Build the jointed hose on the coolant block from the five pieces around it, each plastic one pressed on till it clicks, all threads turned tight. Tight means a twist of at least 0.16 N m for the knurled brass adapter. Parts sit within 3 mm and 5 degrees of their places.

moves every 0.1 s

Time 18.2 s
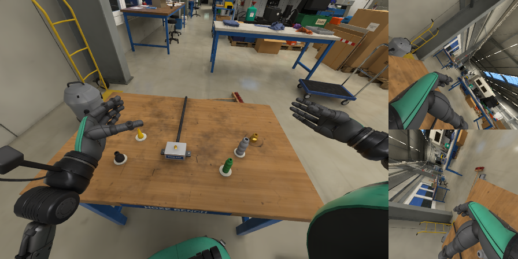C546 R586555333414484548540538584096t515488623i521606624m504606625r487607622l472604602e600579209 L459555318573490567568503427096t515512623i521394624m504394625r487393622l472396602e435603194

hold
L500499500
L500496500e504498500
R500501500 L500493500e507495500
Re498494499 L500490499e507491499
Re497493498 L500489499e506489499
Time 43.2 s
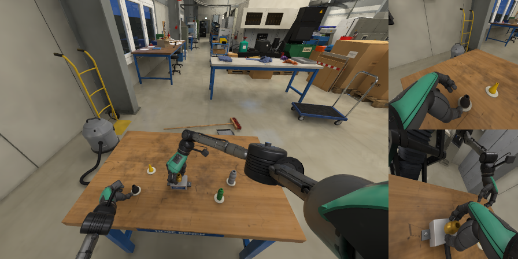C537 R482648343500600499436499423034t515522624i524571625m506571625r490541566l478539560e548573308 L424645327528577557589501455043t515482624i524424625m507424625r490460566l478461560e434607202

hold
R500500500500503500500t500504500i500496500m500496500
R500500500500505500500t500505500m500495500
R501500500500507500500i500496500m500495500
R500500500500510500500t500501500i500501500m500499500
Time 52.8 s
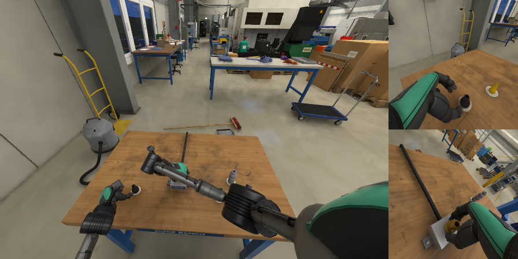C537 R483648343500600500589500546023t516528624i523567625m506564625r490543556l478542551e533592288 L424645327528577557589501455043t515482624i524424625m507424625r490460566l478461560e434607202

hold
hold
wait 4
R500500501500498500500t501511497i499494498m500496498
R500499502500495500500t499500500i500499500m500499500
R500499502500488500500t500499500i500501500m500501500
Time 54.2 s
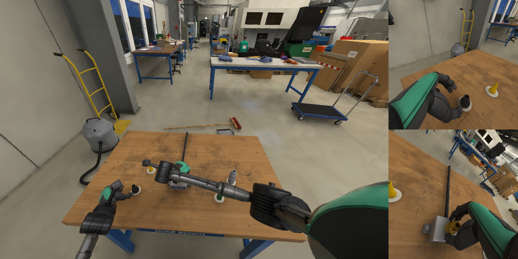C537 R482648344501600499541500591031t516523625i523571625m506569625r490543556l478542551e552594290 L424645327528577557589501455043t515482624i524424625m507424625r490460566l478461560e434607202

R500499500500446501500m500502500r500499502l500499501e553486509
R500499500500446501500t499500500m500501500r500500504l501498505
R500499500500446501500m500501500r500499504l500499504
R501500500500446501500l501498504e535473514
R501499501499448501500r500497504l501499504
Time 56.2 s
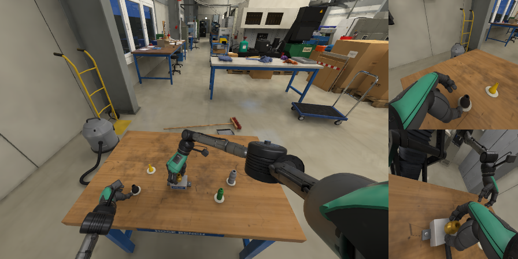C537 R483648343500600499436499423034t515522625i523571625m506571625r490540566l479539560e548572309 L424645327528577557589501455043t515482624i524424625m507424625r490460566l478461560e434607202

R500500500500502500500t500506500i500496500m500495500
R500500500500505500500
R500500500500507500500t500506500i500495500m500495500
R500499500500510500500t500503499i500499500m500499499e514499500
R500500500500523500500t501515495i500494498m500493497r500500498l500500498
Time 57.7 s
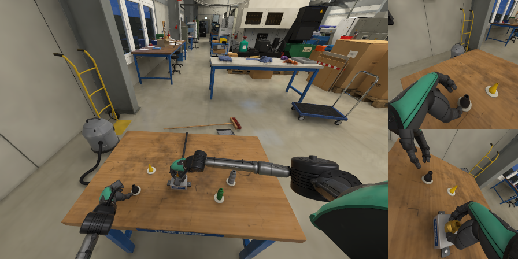C537 R483649343500600500425500566022t514529624i524566625m506565625r490541557l479540552e578577299 L424645327528577557589501455043t515482624i524424625m507424625r490460566l478461560e434607202

R499500500500525500500t504524492i498488497m500489496r500501499
R499499500500521500500t504523492i498489497l500501499
R499499501500520500500t504522493i498490497m500490496r499501499
R499500501500519499500t504521493r499501499
R499500500499521499500t504520494i498491497m499491497r500502499
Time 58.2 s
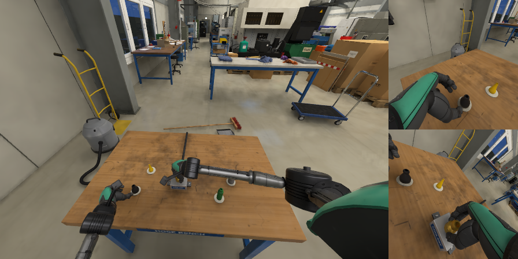C537 R483648343500600500451500587022t514528624i524566625m507565625r490542556l478542551e575583295 L424645327528577557589501455043t515482624i524424625m507424625r490460566l478461560e434607202

R499500500499533499500t504519494m499492497
R499500500499547500500r500501500e465519492
R500500501500555499500t504521493m500491496
R500500501500557499500t505525492i498488497m500489496
R500500501499558499500t505528490i498487496m500489496e441512492
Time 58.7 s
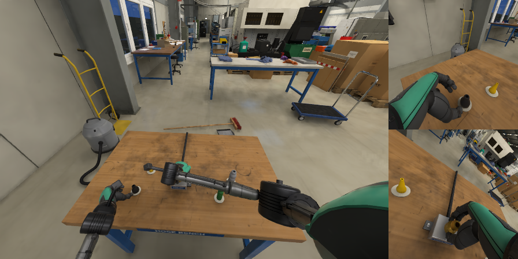C537 R482649344499600500536500593022t515528624i523565625m506565625r490543556l478542551e557592291 L424645327528577557589501455043t515482624i524424625m507424625r490460566l478461560e434607202

R500500501499558499500t505529489
R500500500499552498500t505528490i499488496
R500500500499544498500t505527491i499489497m500490496
R500500500499528499500
Rt505524492i498491497m500491497
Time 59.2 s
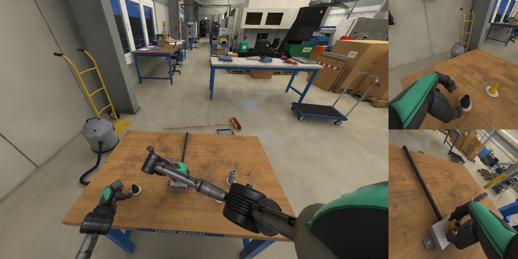C537 R482648344500600500588500547022t514528624i524565625m505565625r490543556l478542551e533592288 L425645327528577557589501455043t515482624i524424625m507424625r490460566l478461560e434607202

R501500500499503499500t505521493m500492497
Rt505520494i499492497
Rt505519494i499492498m500493497
R500500500500500500500t505520494
hold
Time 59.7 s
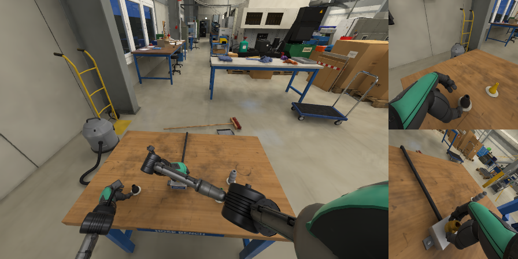C537 R482648344500600501589500546023t515528624i523566625m505565625r490543556l478542551e533592288 L424645327528577557589501455043t515482624i524424625m507424625r490460566l478461560e434607202

hold
hold
R501500500498498499500t504517495
R501500500498495499500t502508498i499496499m500497499
R501500500499488499500t500499500i500501500m500501500
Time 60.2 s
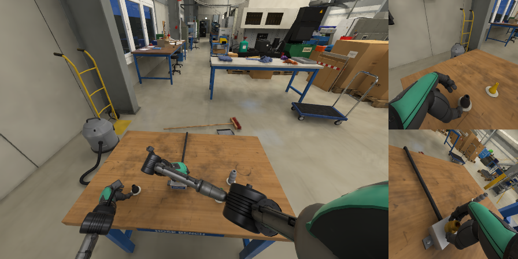C537 R482648344500600501586500550024t515527624i523566625m505565625r490543556l478542551e533592288 L424645327528577557589501455043t515482624i524424625m507424625r490460566l478461560e434607202

R501500500499480500500
R500500500499466500500t500499500i500502500m500502500
R500500500499454500500t500499500i500503500m500502500
R501501499499447499500t499497500i500504500m500504500e555497509
R502501498499446499500i500502500m500503500
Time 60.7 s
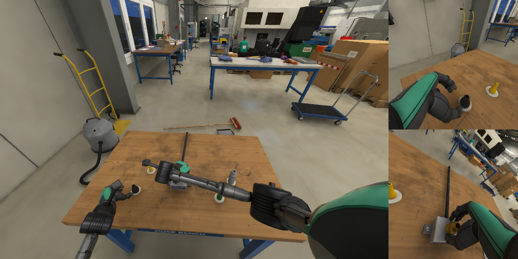C537 R482648344500600500532500595032t515523625i523570625m505570625r490543556l478542551e552594290 L424645327528577557589501455043t515482624i524424625m507424625r490460566l478461560e434607202

R502500499499445500500m500501500
R501500499499445500500r500499502l500499501e549481510
R500500500500446500500m501500500r500497503l501498503
R500501499500446500500i500501500m501501500r500498506l501498505
R501501499499448501500r500499505e525470516
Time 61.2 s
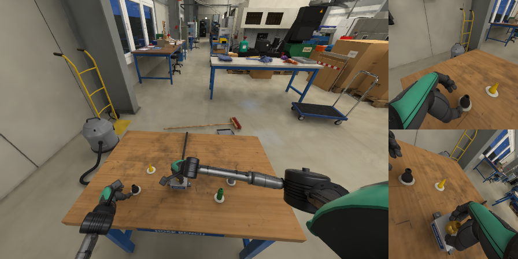C537 R482649343501600500441501581034t515522625i523571625m506571625r490541561l479539555e574584295 L424645327528577557589501455043t515482624i524424625m507424625r490460566l478461560e434607202

R501499500499450501500r500499504
R502499502499454501500r500499503l500500502
R501499502500458501500r500500502
R501499503500461500500r500500502l500500502
R500499502500461500500l500500502
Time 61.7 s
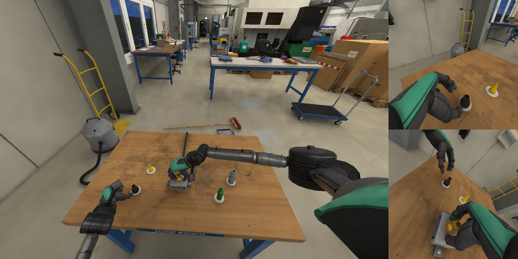C537 R483649343501600500401501517034t515522625i523571625m506571625r490540565l478539558e577572303 L424645327528577557589501455043t515482624i524424625m507424625r490460566l478461560e434607202

R499499501499460500500r500500501
R499499501499456501500
R499499500499451500500
R499499500500450500500
R499499500500454500500
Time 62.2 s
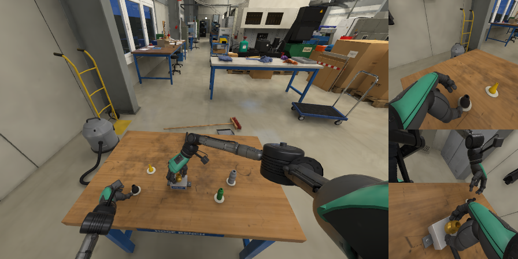C537 R483648343500600500420500440034t515522625i523571625m506571625r490540566l478539559e559573308 L424645327528577557589501455043t515482624i524424625m507424625r490460566l478461560e434607202

R500499500500465500500
R500499500500482500500
hold
hold
hold
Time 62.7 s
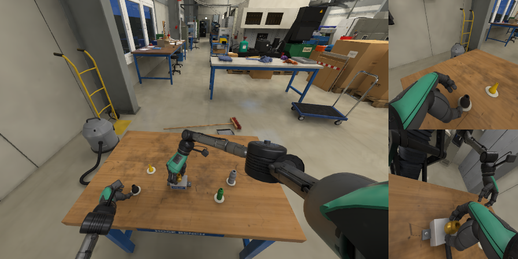C537 R482648343500600499436499423034t515522625i523571625m506571625r490540566l478539559e548572309 L424645327528577557589501455043t515482624i524424625m507424625r490460566l478461560e434607202

R500500500500502500500t500506500i500496500m500496500
R500500500500504500500i500490500
R500500500500507500500t500506500i500496500m500496500
R500500500500510500500t501500500i500501500m500496500
R500500500500523500500m500496500e529502498
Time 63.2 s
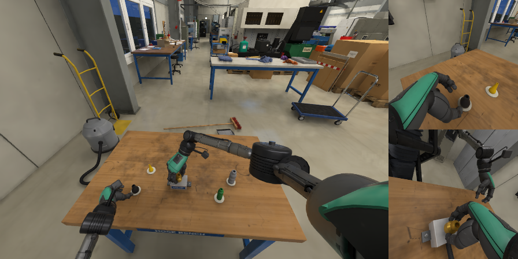C537 R482648344500600500427500432027t514525625i524568625m506566625r490540566l478539559e552572308 L424645327528577557589501455043t515482624i524424625m507424625r490460566l478461560e434607202

R501500500500538499500t501507498i500496499m500498499
R502500499500547500500t502521494i499490498m500494497r500501498l501500498
R501500499501550500500t503532488i498485495m500488494r500500497
R500500499500547501500t505534487i498483495m499485494r500500497l501500497
R500500499500542501500t505532487r500500497
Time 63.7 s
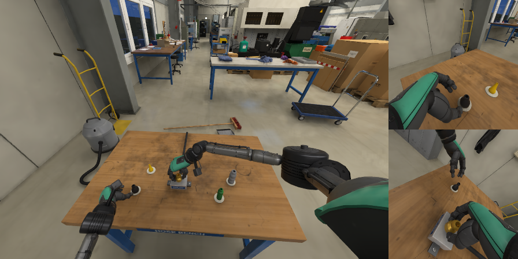C537 R483649343501600499400501506022t513529624i525566625m506566625r490540563l479539557e572572305 L424644327528577557589501455043t515482624i524424625m507424625r490460566l478461560e434607202

R500499499500538501500t506532487m499485494r500500497l501500498
R499500499500538500500i497483494r500500497l500500498
R499500499500539500500r500500497l500500498
R499500500500541500500
R499500500500546500500r500501498l500501498
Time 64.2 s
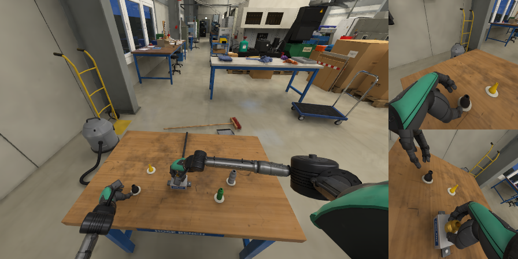C537 R483649343500600499427501568021t513529624i525565625m505565625r491540559l479539554e578576300 L424645327528577557589501455043t515482624i524424625m507424625r490460566l478461560e434607202

R499500500500553500500
R499500501500558500500
R499500501501559499500t507532487r499501498l500501499
R500500501500555499500e454521491
R500500501500549499500
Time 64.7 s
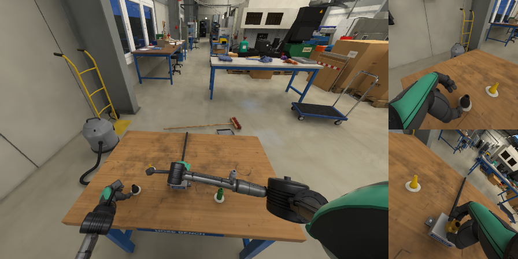C537 R483649343499600499514501599021t513529624i525565625m505565625r490541556l478541552e563591292 L424645327528577557589501455043t515482624i524424625m507424625r490460566l478461560e434607202

R500499501500544499500r500502499l500501499
R500499501500543499500
R500500501499543499500
R500500501499543499500t509533486e454496497
R501499500499543499500
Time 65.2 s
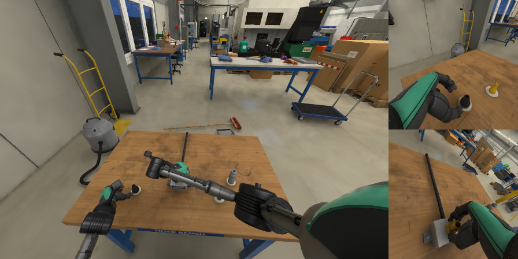C537 R482649344499600500578501563021t509529624i525564625m506566625r490543556l478542551e541593289 L425645327528577557589501455043t515482624i524424625m507424625r490460566l478461560e434607202

R501499500499543499500
R501500499499543499500t515533487i496485495m500484493e461479508
R501499499499542499500e467471516
R501498500500531500500t518532486i495484494
R500498501500515500500t520531487
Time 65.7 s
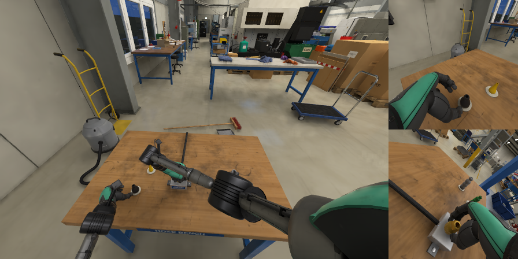C537 R483649343500600500600500504018t504531623i524564625m507564624r490543556l478542551e524584292 L425645327528577557589501455043t515482624i524424625m507424625r490460566l478461560e434607202

R500500500500494500500
Rt523531487m499487494
hold
hold
hold
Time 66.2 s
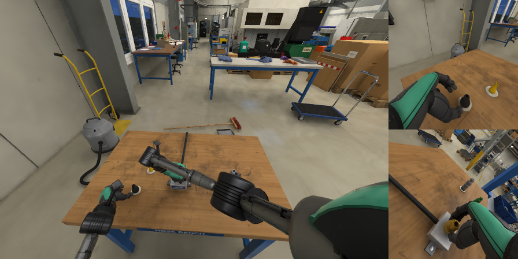C537 R483649343500600500599500512018t509531623i523566625m506562624r490543556l478542551e525585293 L424644327528577557589501455043t515482624i524424625m507424625r490460566l478461560e434607202

R500501501t520532486i498481493m499489495
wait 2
Rt519531486i497480493m500494498
hold
R499500505500499500500t511517495i498489497m500497499
R499500506500497500500t499500500i500499500m500500499
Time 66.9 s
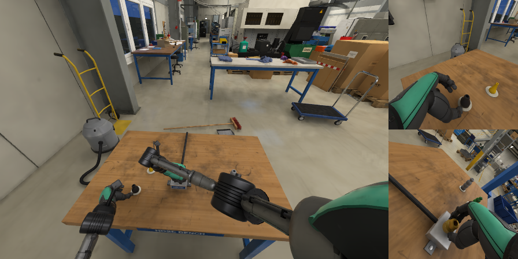C537 R483649342501600500599499512017t511531623i524567625m505559623r490543556l478542551e525586292 L424644327528577557589501455043t515482624i524424625m507424625r490460566l478461560e434607202

R499500506500496501500t500499500i500501500m500501500
Rt501498500i500501500m500501500
Rt502499500i500502500m500501500
R499500504500499500500t503498500i500502500m500502500
R500494503500500500500t505491500i500508500m501510501r500498504l500498503e502495506
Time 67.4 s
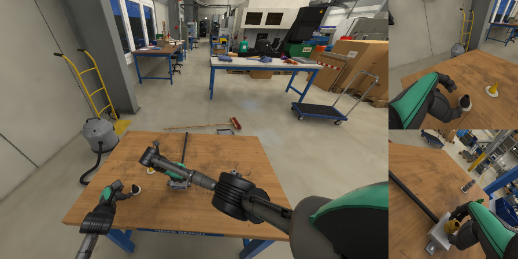C537 R482649343500600500599500515025t509526624i524569626m504563623r490543556l478542551e526586293 L424644327528577557589501455043t515482624i524424625m507424625r490460566l478461560e434607202

R498483502500502501500t506487500i500509500m501516501r500499504l500499503e508484519
R501473501500503501500t505490501i500506500m502514501r500498507l501498506e518471533
R508469501501501500500t502497501i500501500m501506501l501500503e526465538
R524473500502498501500m501500501r500500503l500500503e541469534
R540482500504495502500r500500502l500500502e558482523
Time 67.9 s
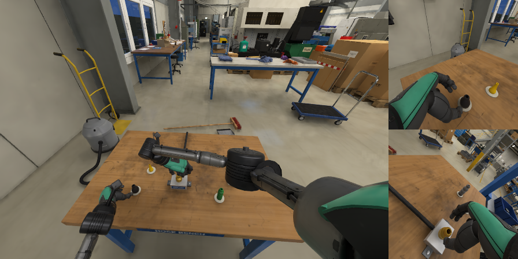C538 R484638344500600503599500513048t515515625i524577626m506579625r490541563l479540556e537573306 L425645326528577557589500455043t515482624i524424625m507424625r490460566l478461560e434607202

R553489501506493503500r500500502e569492512
R557493501507492503500m500499500e571495503
R557492502508492503500r500500502l500500501e569491496
R556492502508492503500e566488491
R555493502508492504500e565488484
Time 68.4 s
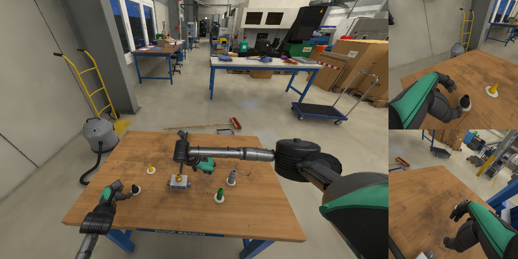C537 R510632345493598516597503525045t515516625i524576626m506577625r490541566l478540559e572568307 L424645327528577557589501455043t515482624i524424625m507424625r490460566l478461560e434607202

R555494502509492504500l501499501
R556495502510492503500
R557497501510492503500
R556502498511491504500
R554507495512490505500
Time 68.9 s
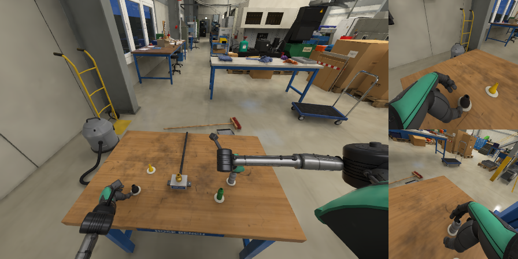C538 R539630347483594530592504540045t515516625i524576626m506577625r490541567l479539560e602558292 L424644326528577557589501455043t515482624i524424625m507424625r490460566l478461560e434607202

R545515492513489505500
R532522488513489505500
R518525486511491504500
R506523488508493503500
R500516492504496502500
